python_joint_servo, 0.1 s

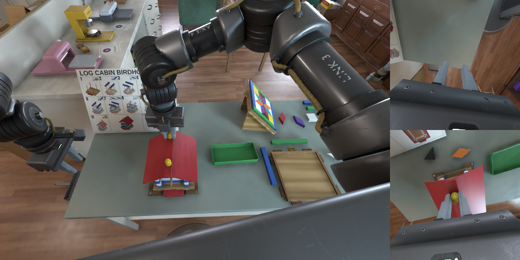R joints 103 -2 -110 97 -68 10 21, 467 3 205, 1 0 -100, -22 -98 0, 18. L joints 110 46 -119 129 -70 2 -113, 415 304 209, 0 0 -100, -98 22 0, 31. Torso joints 786. Base. Head -12 54. Camera 120 -15 692, 58 -12 -81, -21 -98 0
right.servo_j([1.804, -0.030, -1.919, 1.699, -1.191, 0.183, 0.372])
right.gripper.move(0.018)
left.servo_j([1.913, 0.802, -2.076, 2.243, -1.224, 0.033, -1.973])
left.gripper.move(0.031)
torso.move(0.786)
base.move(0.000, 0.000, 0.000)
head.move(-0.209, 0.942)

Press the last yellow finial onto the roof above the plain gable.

right.servo_j([1.788, -0.035, -1.930, 1.684, -1.184, 0.177, 0.362])
right.gripper.move(0.009)
left.servo_j([1.912, 0.802, -2.076, 2.236, -1.224, 0.037, -1.980])
